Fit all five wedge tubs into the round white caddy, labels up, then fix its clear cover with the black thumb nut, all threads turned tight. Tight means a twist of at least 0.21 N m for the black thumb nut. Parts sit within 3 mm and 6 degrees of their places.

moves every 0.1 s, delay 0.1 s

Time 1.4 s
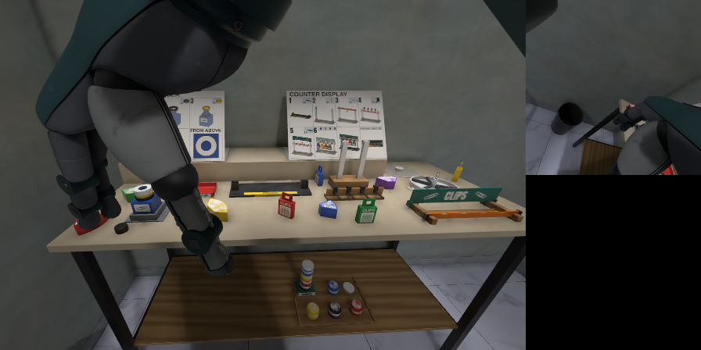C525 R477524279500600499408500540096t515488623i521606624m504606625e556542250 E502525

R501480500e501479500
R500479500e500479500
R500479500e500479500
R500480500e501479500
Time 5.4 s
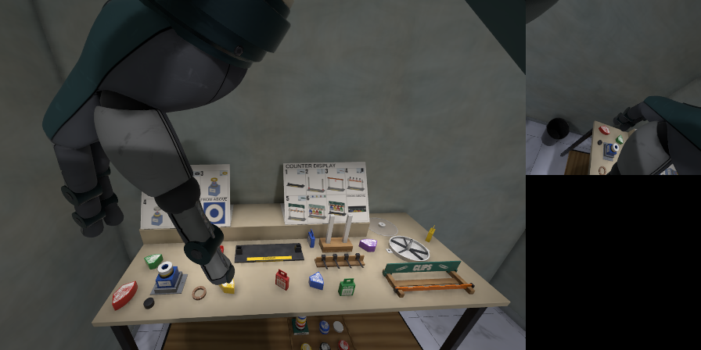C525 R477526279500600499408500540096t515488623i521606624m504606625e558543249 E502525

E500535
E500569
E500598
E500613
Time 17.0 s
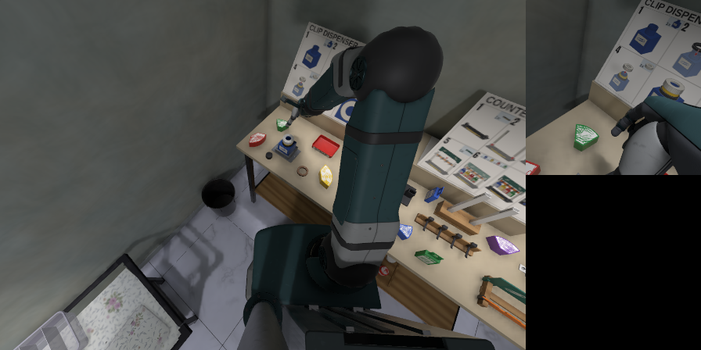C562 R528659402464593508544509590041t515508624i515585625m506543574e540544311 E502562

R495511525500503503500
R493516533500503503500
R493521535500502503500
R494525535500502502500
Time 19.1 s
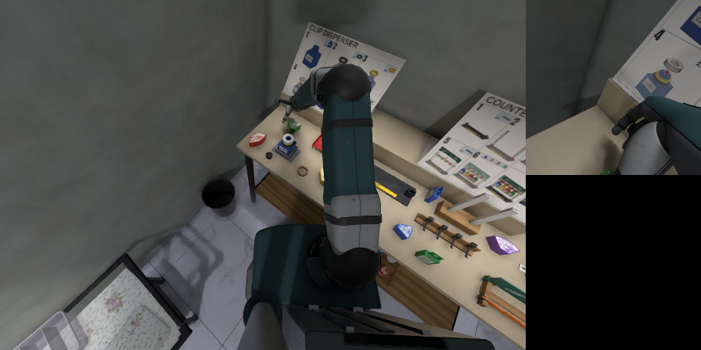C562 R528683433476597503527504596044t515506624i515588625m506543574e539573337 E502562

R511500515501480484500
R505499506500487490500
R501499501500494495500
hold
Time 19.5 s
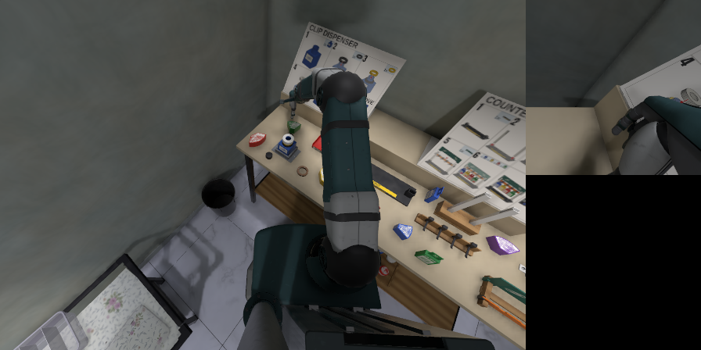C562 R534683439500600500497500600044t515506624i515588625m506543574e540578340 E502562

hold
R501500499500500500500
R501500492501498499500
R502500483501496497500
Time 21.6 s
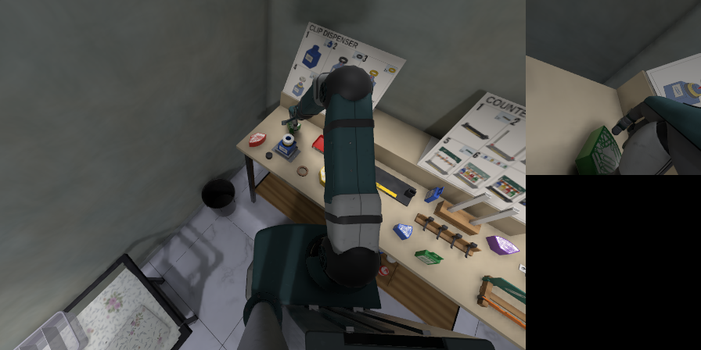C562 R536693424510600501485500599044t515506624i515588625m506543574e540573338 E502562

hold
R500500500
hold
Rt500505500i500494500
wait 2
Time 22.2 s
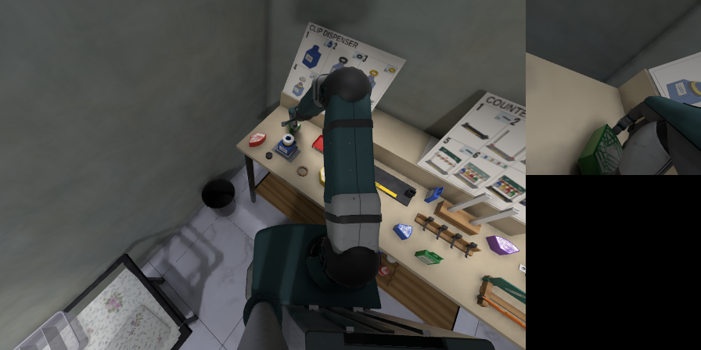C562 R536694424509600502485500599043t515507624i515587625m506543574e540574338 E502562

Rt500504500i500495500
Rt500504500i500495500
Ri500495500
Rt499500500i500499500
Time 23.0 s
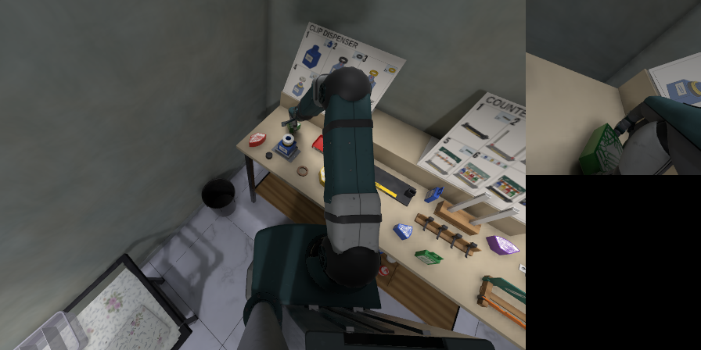C562 R536694424509600502485500599033t515513624i515578625m506544572e540574338 E502562

Rm500500497
Rm500500497
Rm500500497
hold
R500499500m500500497
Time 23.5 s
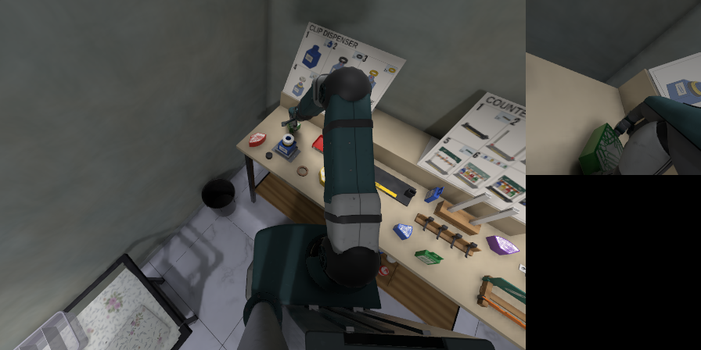C562 R536694424509600502485500599032t515513624i515578626m506544568e540574338 E502562

R500493500
R500486500m500500497
R501474499
R503464498500499499500
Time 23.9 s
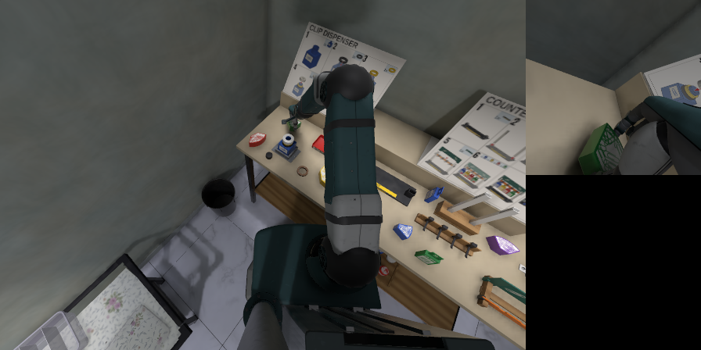C562 R536690424509600502485500599032t515513624i515578626m506544565e540572337 E502562

R508455496500499498500m500501498
R512452493500499498500
R516452491500499497500
R520455489499498496500
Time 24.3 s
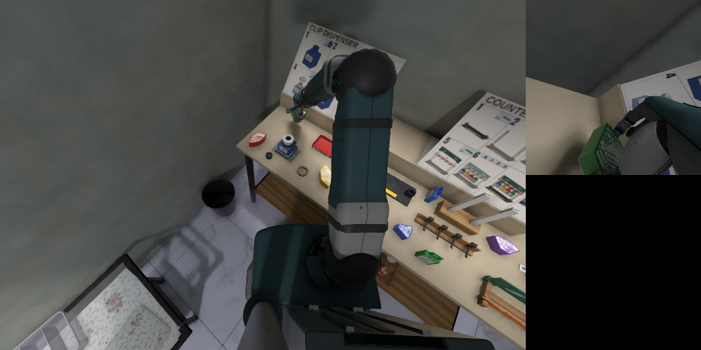C562 R540671422512599503483499599033t515513624i515578626m506545563e542560329 E502562

R525458486499498495500
R529460484500498495500
R533464482500498494500
R535467481499498493500
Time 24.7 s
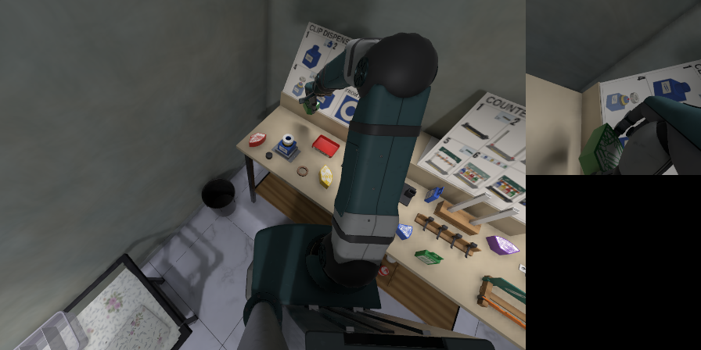C562 R551653416519598503481500598033t515513624i515578626m506545563e545548317 E502562

R538471480499498493500
R540474479499498492500
R541477478499497492500
R542479478498498492500
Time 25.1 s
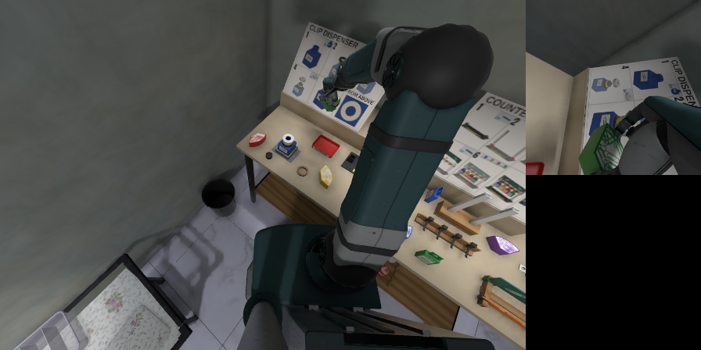C562 R567640407530595504477503597033t515513624i515578626m506545563e549541306 E502562

R544481477498498492500
R545483477498498491500
R545486476498498491500
R544489477498499492500
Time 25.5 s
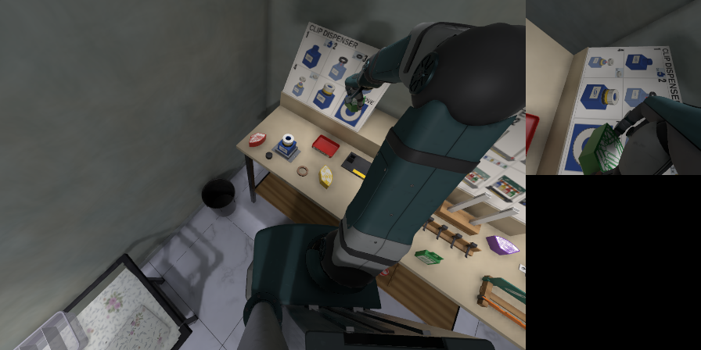C562 R585632397541591503475509596033t515513624i515578626m506545563e552536297 E502562

R536492481498499494500
R526495486498500496500
R514497493499500497500
R506499497
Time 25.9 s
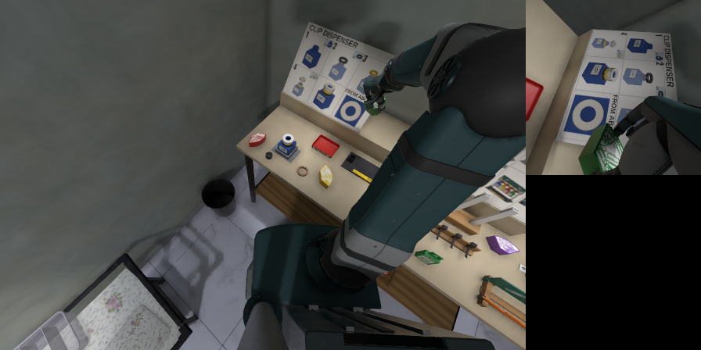C562 R598629390548587501475513596033t515513624i515578626m506545563e554534292 E502562

hold
R501500500
hold
hold
B497500498
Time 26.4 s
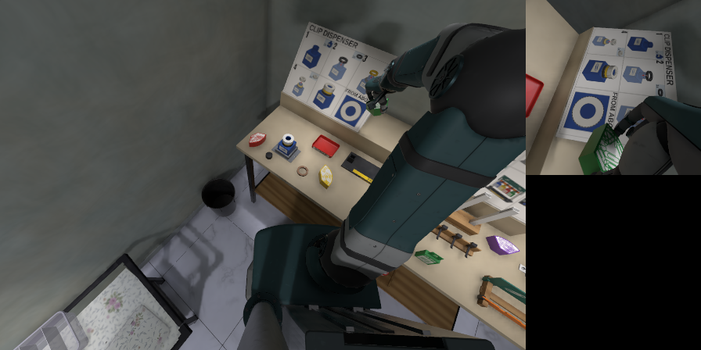C562 R599629390549587501475513596033t515513624i515578626m506545563e554534291 E502562

B487500492
B474500486
B461500484
B451500481
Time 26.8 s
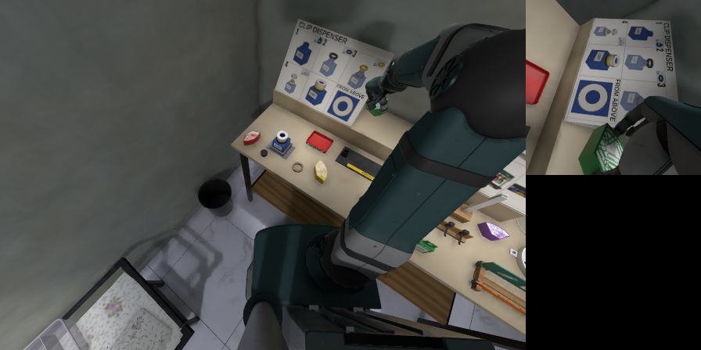C562 R599629389549587501475513596033t515513624i515578626m506545563e554534293 E502562

R500499499 B443500474
B440500471
B439500468
B442500468
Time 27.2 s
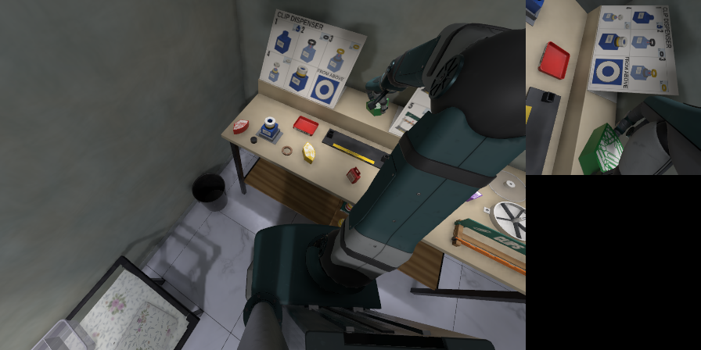C562 R599629390549587501475513596033t515513624i515578626m506545563e554534295 E502562

B449500471
B458499476
B470499483
R499501502 B484499489
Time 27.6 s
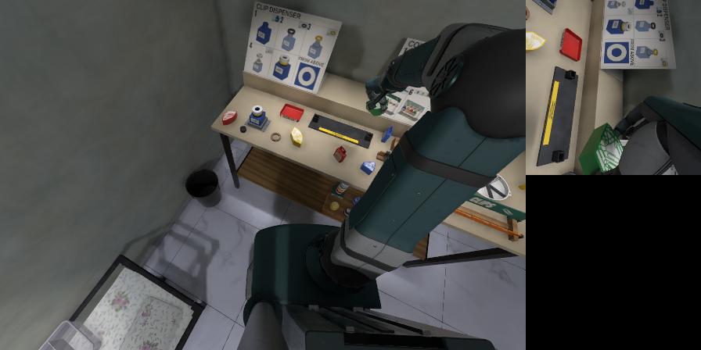C562 R599629390549587501475513596033t515513624i515578626m506545563e554534294 E502562

B495498491
B501498483
R501500500 B501498468
R502499499 B500498453
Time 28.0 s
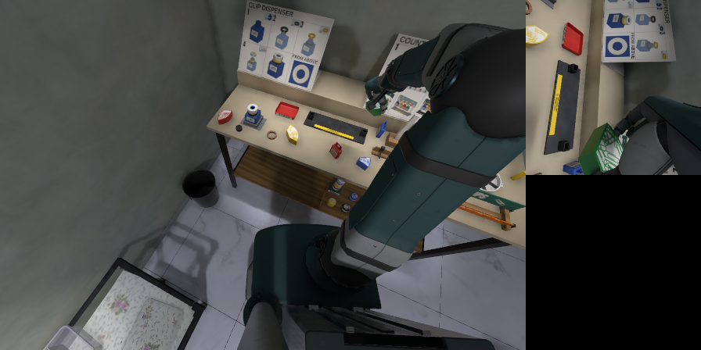C562 R599629390549587501475513596033t515513624i515578626m506545563e554534291 E502562

B500498441
R501500500 B501498433
B500498429
B500498429
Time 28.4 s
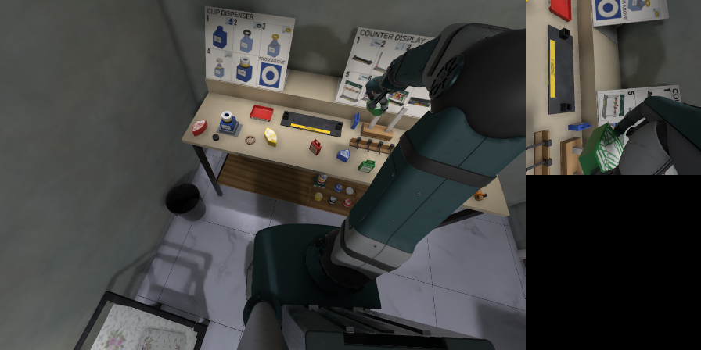C562 R599629389549587501475513596033t515513624i515578626m506545563e553534292 E502562

B500498432
B500498439
B500498450
B500498463
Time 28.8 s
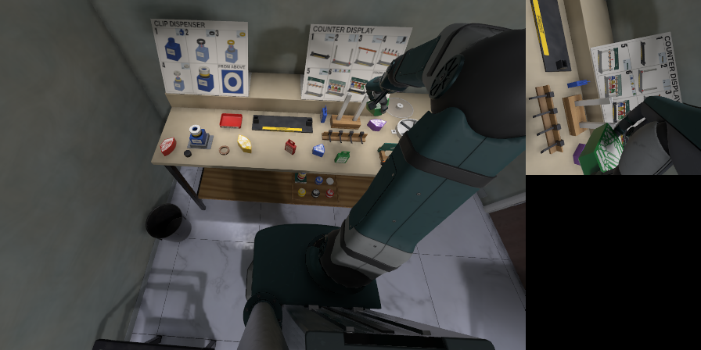C562 R599629389549587501475513596033t515513624i515578626m506545563e553534292 E502562

R499500499 B499498478
R499500500 B501498491
R499499500 B510498492
B524498486
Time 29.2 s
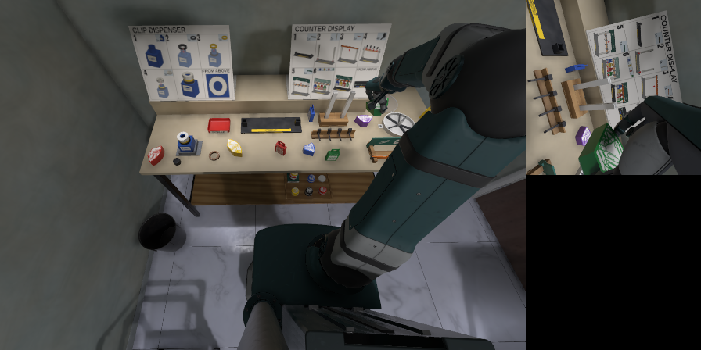C562 R599629390549587501475513596033t515513624i515578626m506545563e554534292 E502562

B537498482
R500502503 B548498479
B556498472
R501500500 B560498468
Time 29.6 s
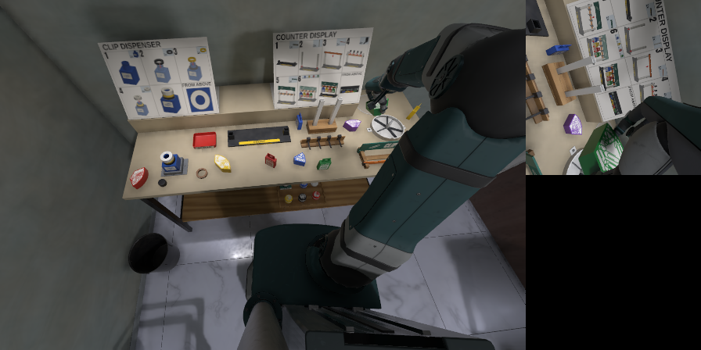C562 R599629390549587501475513596033t515513624i515578626m506545563e554534289 E502562

B560499467
R501500500 B557499468
B550499470
B540500476
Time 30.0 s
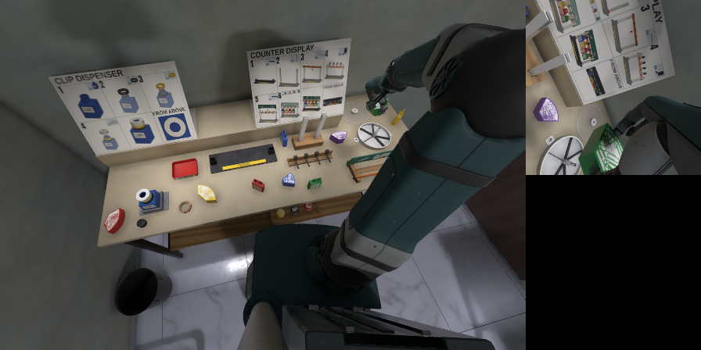C562 R599629389549587501475513596033t515513624i515578626m506545563e554534289 E502562

B527500486
R499498498 B513501495
hold
hold
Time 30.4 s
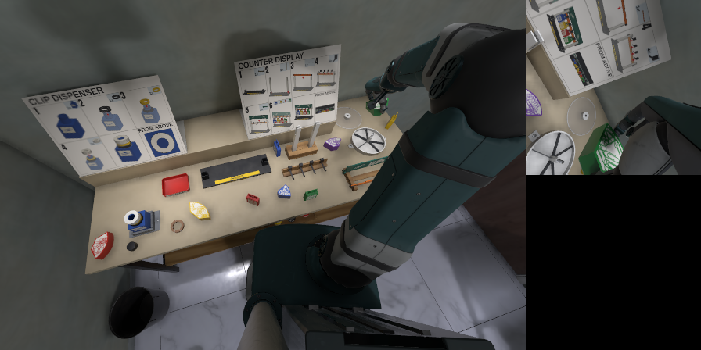C562 R599629389549587501475513596033t515513624i515578626m506545563e554534291 E502562

R500500499
hold
hold
R500499500500500500500
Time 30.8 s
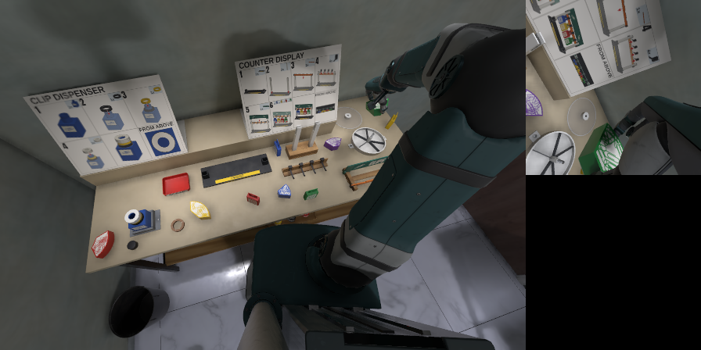C562 R599629389549587501475513596033t515513624i515578626m506545563e554534291 E502562

hold
R500500500
hold
B500500500
B497500496
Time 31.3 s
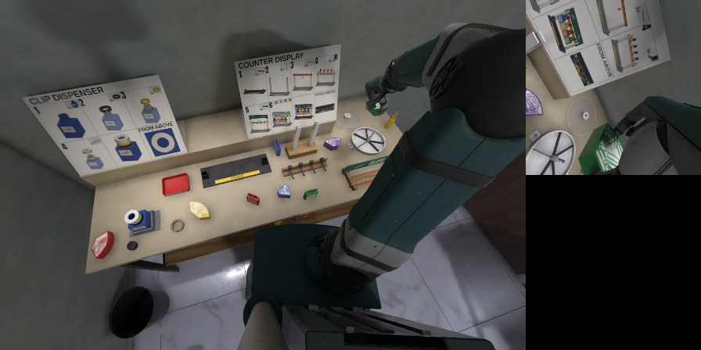C562 R599629390549587501475513596033t515513624i515578626m506545563e554534292 E502562

B492500487
B484500475
R501499499 B476501463
B469501452
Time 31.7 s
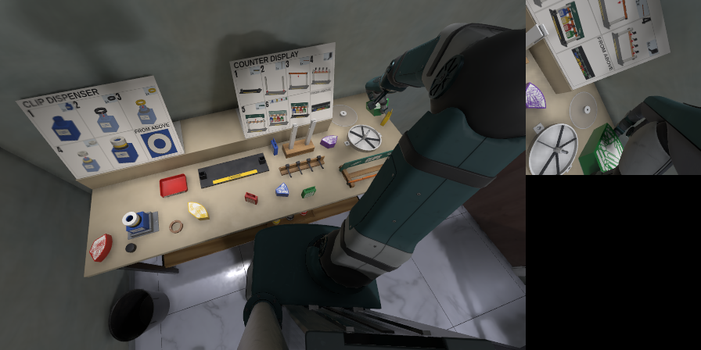C562 R599629389549587500475514596033t515513624i515578626m506545563e554534291 E502562

R501499498 B464502443
B459502435
B454503430
B451503425
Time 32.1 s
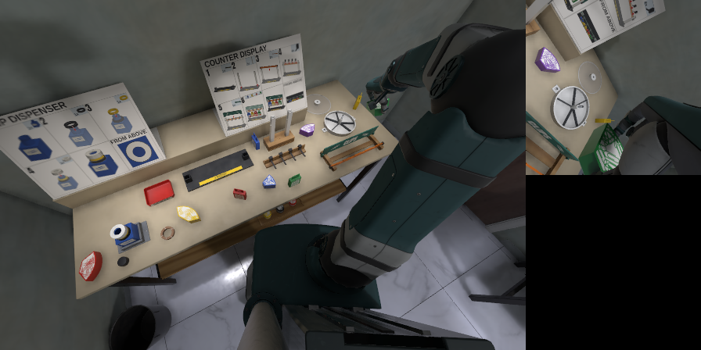C562 R599629389549587500475514596033t515513624i515578626m506545563e554534291 E502562

R500499499 B449504422
R500500500 B449504422
B450504424
B452503428
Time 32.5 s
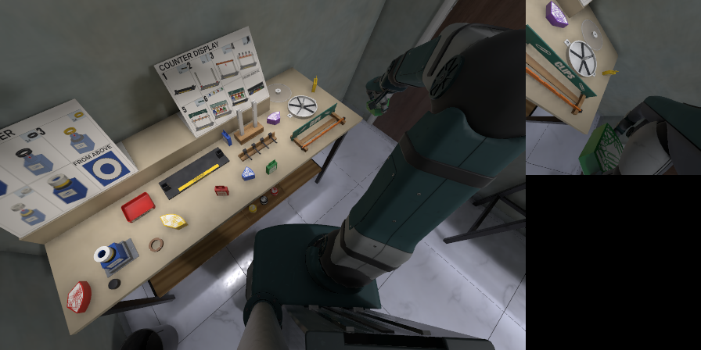C562 R599629389549587500475513596033t515513624i515578626m506545563e554534291 E502562

B455503433
B460503438
B465502446
R500500501t502511499 B471502458
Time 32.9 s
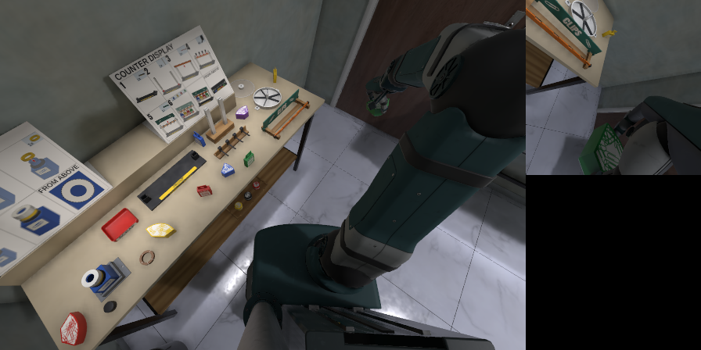C562 R599629390549587501475513596033t515513624i515578626m506545563e554534292 E502562

R499500501 B478501468
B486501479
B494501490
R499500501 B502501494
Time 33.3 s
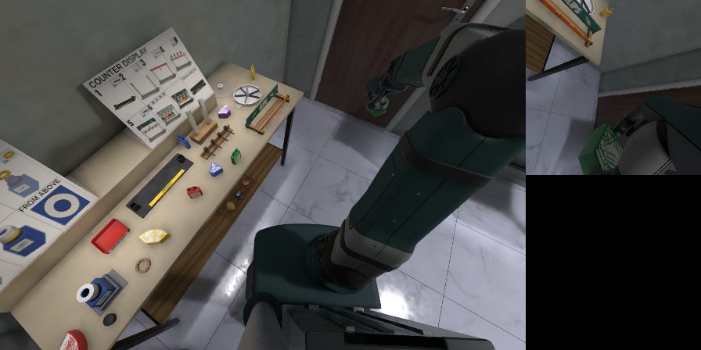C562 R599629390549587501475513596033t516513624i515578626m506545563e554534292 E502562

R499500501 B510501491
B518500482
B527500472
R502501501 B535499464
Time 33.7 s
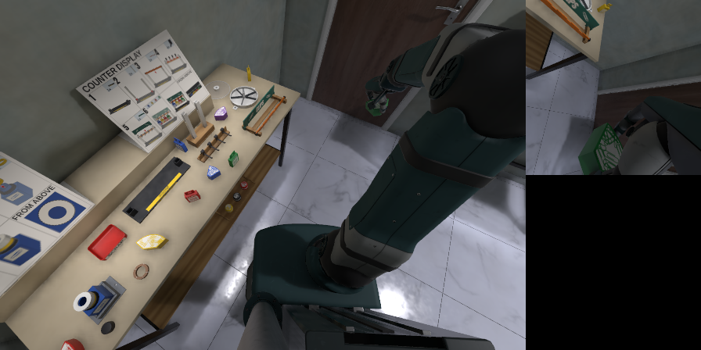C562 R599629390549587501475513596033t516513624i515578626m506545563e554534292 E502562

B542499458
B548498453
B554498447
R501500500t500511499 B559497442
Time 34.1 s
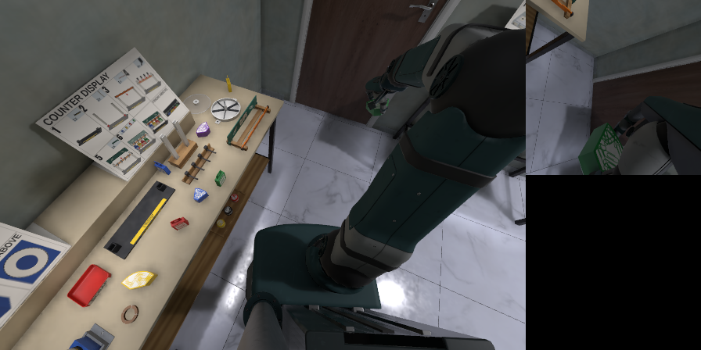C562 R599629390549587501475513596033t516513624i515578626m506545563e554534292 E502562

B563496438
B567496435
B570495435
B571495433
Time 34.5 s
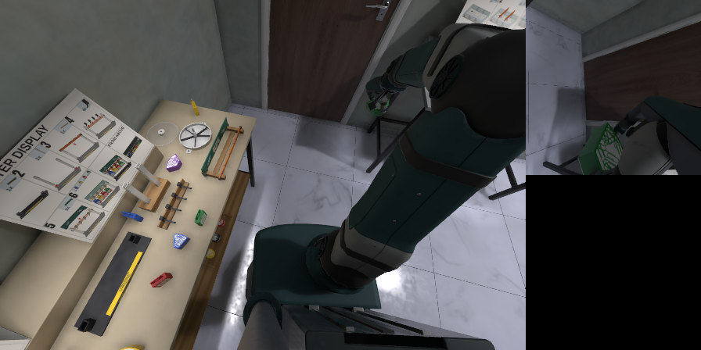C562 R599629389549587501475513596033t516513624i515578626m506545563e554534292 E502562

B572495433
B571495435
B569495437
B567495440
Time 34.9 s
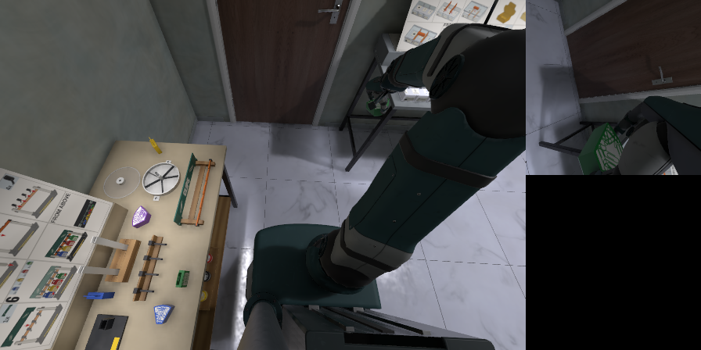C562 R599629389549587501475513596033t516513624i515578626m506545563e554534291 E502562

B564496443
B559496448
B554497452
Rt499511499i501489498 B548497458
